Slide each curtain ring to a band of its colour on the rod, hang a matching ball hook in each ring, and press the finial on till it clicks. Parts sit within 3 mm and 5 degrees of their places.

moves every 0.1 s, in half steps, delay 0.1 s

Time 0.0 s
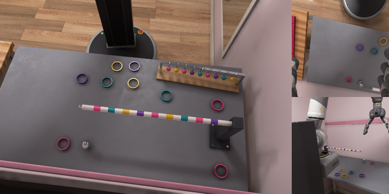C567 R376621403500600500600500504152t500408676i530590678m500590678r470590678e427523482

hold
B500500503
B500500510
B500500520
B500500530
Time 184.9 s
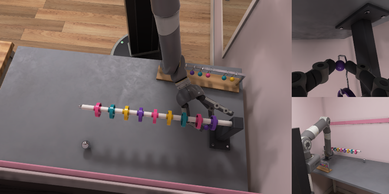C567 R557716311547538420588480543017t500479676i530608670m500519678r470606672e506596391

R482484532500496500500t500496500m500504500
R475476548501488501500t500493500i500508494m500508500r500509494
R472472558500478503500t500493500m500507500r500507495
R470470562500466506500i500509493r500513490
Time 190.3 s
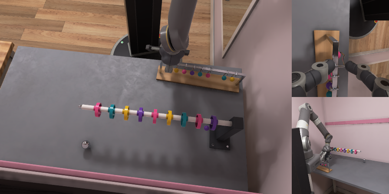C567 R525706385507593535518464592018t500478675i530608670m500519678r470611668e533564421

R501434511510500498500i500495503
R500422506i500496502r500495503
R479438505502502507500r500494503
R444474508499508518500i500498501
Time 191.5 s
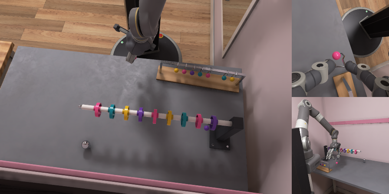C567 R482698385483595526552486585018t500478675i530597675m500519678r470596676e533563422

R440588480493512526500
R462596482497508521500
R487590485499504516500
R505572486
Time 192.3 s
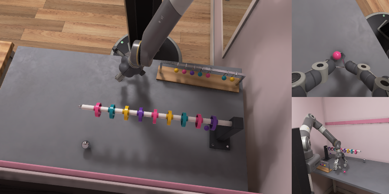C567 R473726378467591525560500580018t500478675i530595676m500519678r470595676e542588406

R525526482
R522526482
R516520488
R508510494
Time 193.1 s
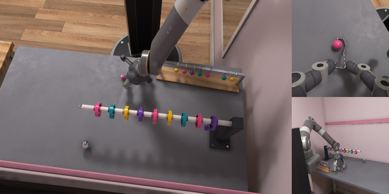C567 R480733373467591524560500580018t500478675i530595676m500519678r470595676e545595404

R499498501t500499500m500501500r500501500
R499496501t500498500m500502500r500501500
R494488503503502500500t500497500m500503500e490490499
R492482506506506500500t500495500m500504500
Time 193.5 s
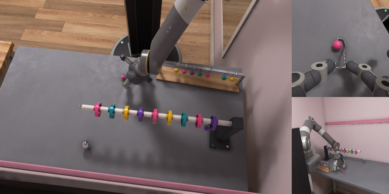C567 R480732373468591525560500580022t500477675i530595676m500522678r470596676e545594404

R486488506507510498500t500492500i500514492m500508500r500514492
R483496506510512498500i500520489r500517491
R486500506513512498500i500520488r500516490
R489500506510510498500i500517488r500516489
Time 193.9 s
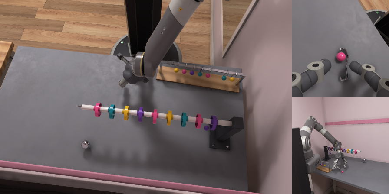C567 R477730375471590533566494575036t500470676i530610668m500529678r470609669e541594402

R494502503504506498500i500511491r500512490
Ri500507494r500509493
Ri500504497r500504497
Rr500505496
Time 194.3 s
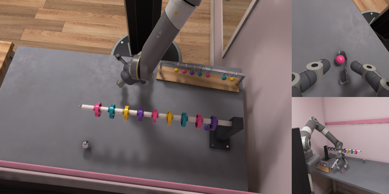C567 R476730375473589537569491572038t500468676i530623658m500530678r470621660e539596400

R499502501
R497516506
R498530509500502500500
R493534510
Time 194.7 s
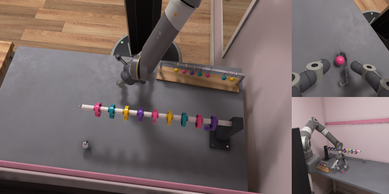C567 R475732376473589537569491572038t500468676i530625657m500530678r470625657e539597400

R491530510
R496516507
hold
R500500500
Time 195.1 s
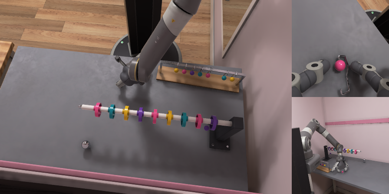C567 R474737378473589537569491571038t500468676i530625657m500530678r470625657e538601398

hold
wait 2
Rt500504501m500495500
hold
Rt500504500m500495500
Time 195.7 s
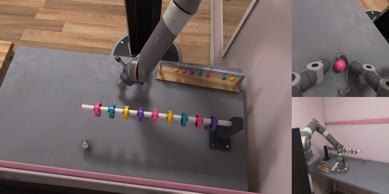C567 R474737378473589537569491571035t500470676i530625657m500528678r470625657e538601398

Rt500506500m500495500
Rt500506500m500495500
Rm500495500
Rt500505500m500495500
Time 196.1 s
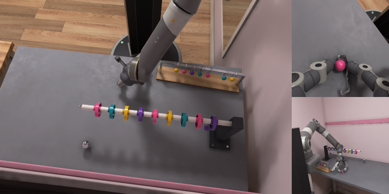C567 R474737378473589537569491571021t500476676i530625657m500521678r470625657e538601398

Rt500506500m500495500
Rm500495500
Rt500502499m500496498r500499501
Rt500506497i500497503m500489495r500495504
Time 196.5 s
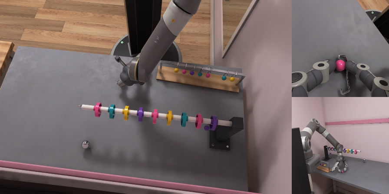C567 R474737378473589537569491571016t500479677i530625657m500519679r470625657e538601398

Rt500510496i500493506m500484493r500493506
R501486501t500511496i500491508m500484494r500493506
R501460501497502497500t500511496i500492506m500484494r500492506
R503438500490506491500i500492506r500492506
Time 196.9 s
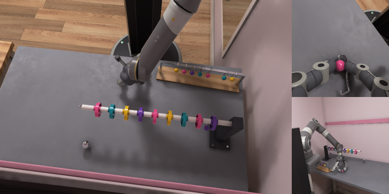C567 R474735378473589537569491571014t500480676i530618663m500517678r470618663e538600398

R506428500481510480500i500494505r500492506e451398533
R507422501476514473500r500492505e437386543
R509418502472516469500i500499500r500492505e429388554
R510418501469516469500i500498501r500493504e419390565
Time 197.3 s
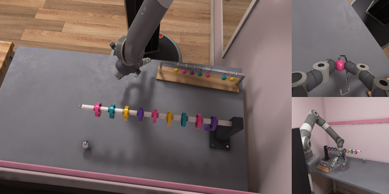C567 R477717378494598520575491566014t500480676i530608670m500517678r470606671e526574409

R511416502469516469500i500495503r500493504
R513416501469516466500i500494503
R518420498469514466500
R526424489469514466500i500496502r500497501
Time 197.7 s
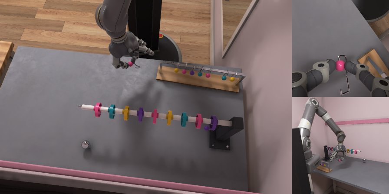C567 R481698377519598495580488559014t500480676i530602673m500517678r470600674e508553427

R543432480467514468500i500495502
R559442468466514469500i500495502r500497501
R577456457467512470500i500496502r500496501
R588470448469510475500i500497501r500497501
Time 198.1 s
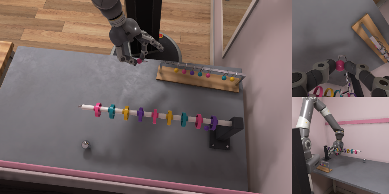C567 R491686371537588471582484555014t500480676i530597675m500517678r470597675e501546438

R592484441472508480500
R593496439475506483500
R596506439478504485500
R596514439481504488500
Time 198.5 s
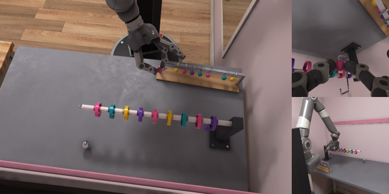C567 R514683356546574451583483553014t500480676i530594676m500517678r470595676e502547436

R595522438480504490500
R590530436478506488500
R585538434478508488500e548554427
R580550433480508490500
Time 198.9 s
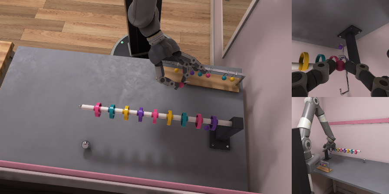C567 R534688341549561438584484552014t500480676i530594676m500517678r470594676e510555423

R575562433478510491500
R562572438480512490500
R547580443481514491500
R535580450483512492500
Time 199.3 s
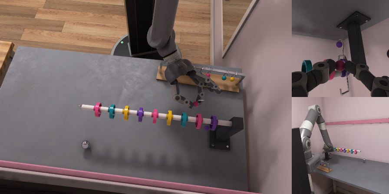C567 R547702327547548426588486546014t500480676i530594676m500517678r470594676e519574406

R522568464487510494500
R512548478491506495500
R505524491497502497500
hold
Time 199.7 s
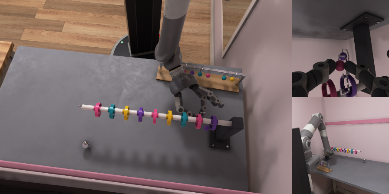C567 R550712321544542421589486543014t500480676i530594676m500517678r470594676e522586399

hold
hold
hold
R499500486
R497500470
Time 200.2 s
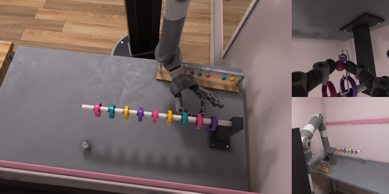C567 R550713321545542421589486543014t500480676i530594676m500517678r470594676e522587398

R494500465500502503500
R494500468
R490498478500500500500
R484500488500500497500
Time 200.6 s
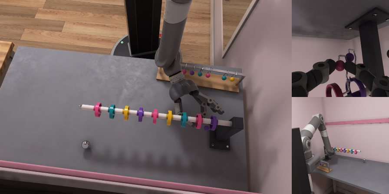C567 R549712313544543421590487542014t500480676i530594676m500517678r470594676e521589397

R480500495498500496500
R483502501500500494500
R487506502500500494500
R493512502500500494500
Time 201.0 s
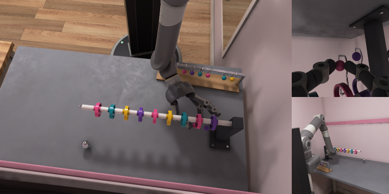C567 R545713313545541421589484542014t500480676i530594676m500517678r470594676e518590396

R497516500498500496500
R500518500498500496500
R500512500
hold
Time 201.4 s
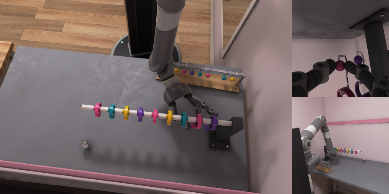C567 R544716313546539420589481542014t500480676i530594676m500517678r470594676e516594394

hold
Rt500508497m500489496
R499500501t500503499m500496499
Rt500499500m500501500
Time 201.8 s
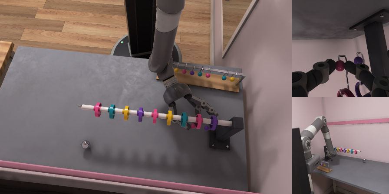C567 R544716313546539420589481542015t500480676i530594676m500518678r470594676e516594393

R499498504t500498500m500502500
R492492517t500496500m500503500
R483484533500498500500t500495500m500504500
R484476547503488500500t500492500i500514493m500508500r500514493
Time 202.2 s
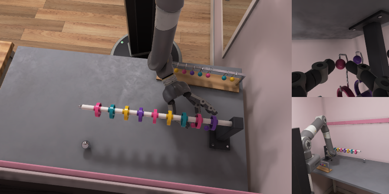C567 R543715316546539420589481542020t500477676i530594676m500521678r470594676e516593394

R490472556506476500500i500517491r500517491
R500472559508466500500i500520488r500517490
R510472563511458499500i500517488r500516489
R516474563514454502500i500513490r500513490
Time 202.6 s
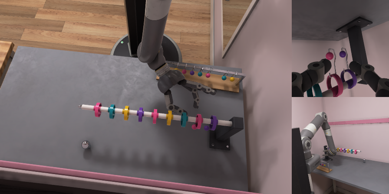C567 R542709328561542433579479558034t500470676i530613666m500528678r470612667e510585397

R518476560514452505500r500510492
R522480556515452511500i500504497e517472520
R526486551516454515500i500502498e532474521
R530488547515458519500
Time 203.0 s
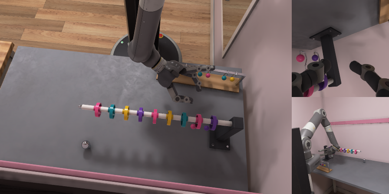C567 R548704344577554466553475581035t500470676i530625657m500528678r470624658e512577403

R529492545517460523500
R525494541518462527500i500504496
R522496539517466532500i500505496
R519496539516470536500
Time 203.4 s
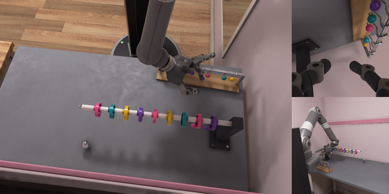C567 R552703353572568492536473589035t500470676i530621661m500528678r470624657e519573407

R516498539514472538500
R516498539512474541500i500501499
R517500540509478543500
R523502543508478545500
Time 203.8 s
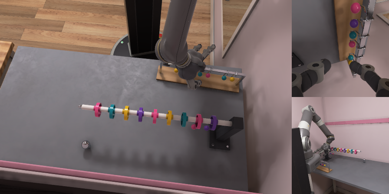C567 R555703362550586512526472593035t500470676i530625657m500528678r470624657e532569415

R526502543505480545500
R527502538502482542500
R526500534500484538500
R523500529501488531500
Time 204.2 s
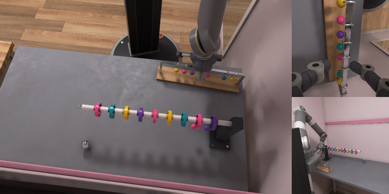C567 R560704371519596520520477595035t500470676i530625657m500528678r470624657e549568427

R517502520501492523500
R506502511499496513500
hold
R500500500
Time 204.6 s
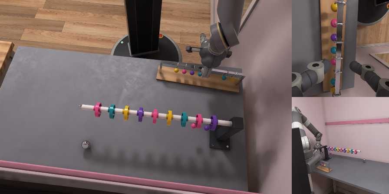C567 R562704375504598520519479596035t500470676i530625657m500528678r470624657e558570434

hold
hold
hold
R500516500
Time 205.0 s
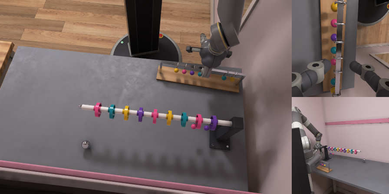C567 R562704375504598520519479596035t500470676i530625657m500528678r470624657e558570434

R500534500
R500540500500498500500
R500536500
R499520501
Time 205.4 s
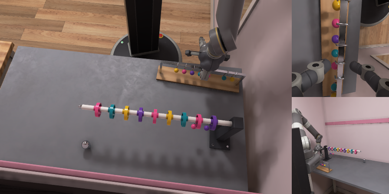C567 R562711375504598520518479596035t500470676i530625657m500528678r470624657e559574432

hold
hold
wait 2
R500500500t500505500m500495500
hold
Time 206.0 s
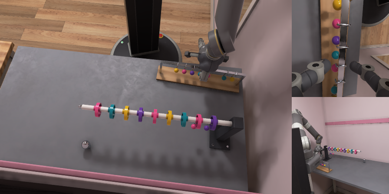C567 R562713375504598520518479596035t500470676i530625657m500528678r470624657e560575431

Rt500505500m500495500
Rt500505500m500495500
Rt500505500m500495500
Rt500505500m500495500
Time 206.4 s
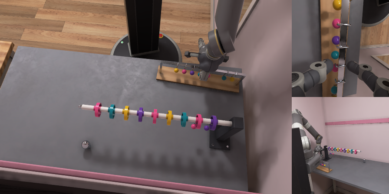C567 R562713375504598520518479596024t500475676i530625657m500522678r470624657e560575431

Rt500505500m500500499
R500500500t500502499i500499501m500495498
Rt500505498i500496503m500490497r500495504
Rt500507497i500493506m500486495r500493506
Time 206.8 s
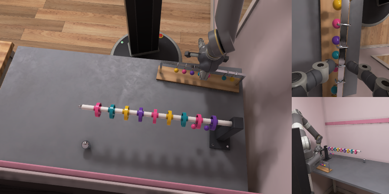C567 R562713375504598520518479596020t500478676i530625657m500522678r470624657e560575431

R500490500506500500500i500493506r500492506
R499474499513500498500t500508497i500492506m500487496r500492506
R500468506520500496500i500492506m500488496r500492506
R502472518527500495500i500492506r500492505
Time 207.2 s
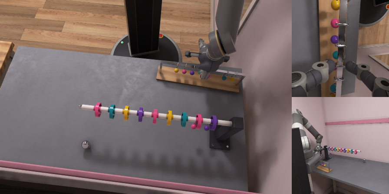C567 R562710375504597525518475595018t500478676i530617664m500519678r470615664e559575430

R504464522525500496500i500492505r500492505
R504444517517500496500i500492505r500492505
R502426510508500497500i500495503r500492505
R499416504i500494503r500492505
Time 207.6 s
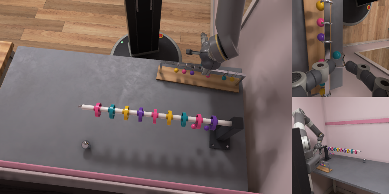C567 R563701379507591540517460590018t500479676i530606671m500519678r470606670e554573427

R495430485500490503500r500493503
R488464459493472507500
R480494441489458509500i500496502r500497501
R473510438488452510500i500496502r500498501
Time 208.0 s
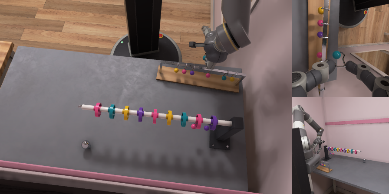C567 R561687374499593538505462593018t500479676i530600674m500519678r470596675e552569430

R462518438483452509500
R456522438482454508500
R456526433478456510500
R459532420471458511500i500498500
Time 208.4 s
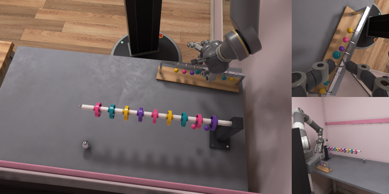C567 R552691360482596523474472592018t500479676i530597676m500519678r470595676e556574428

R464538415468458511500
R461544413468458511500e540538507
R465556422471456508500e551552509
R479566440473454505500e547548511
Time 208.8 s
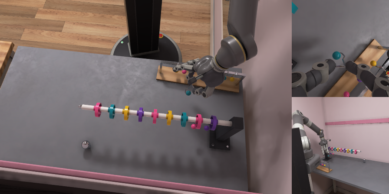C567 R544698343472596499450487585018t500479676i530595676m500519678r470595676e561579428

R491572459475456504500e536538508
R499576475478458504500e527534506
R505576491482468502500e520532499
R509570505489484501500
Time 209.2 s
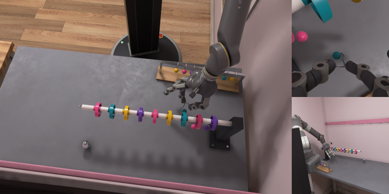C567 R542714332474593474424497565018t500479676i530595676m500519678r470595676e568589428

R514556518
R518538527
R521524530
R520524532
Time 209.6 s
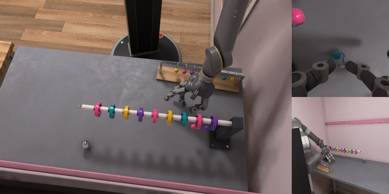C567 R545726335476591467420500560018t500479676i530595676m500520678r470595676e572594429

R518526527
R518528525
R514522518
hold
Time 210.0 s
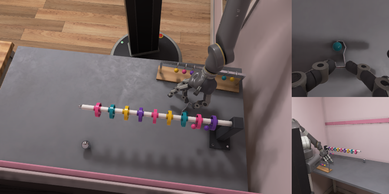C567 R550731341476591467420500560018t500479676i530595676m500519678r470595676e576597432

hold
hold
Rt500504498m500494498
R500498500t500500501m500499500
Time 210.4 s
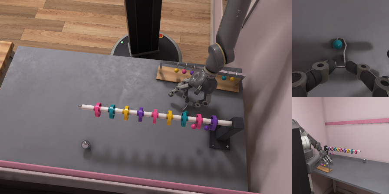C567 R550733342476591467420500560018t500479676i530595676m500520678r470595676e576598432

Rt500499500m500501500
R499496499t500497500m500503500
R497490494500502503500t500496499m500504499
R495482490502504504500t500492500i500509496m500508500r500509496
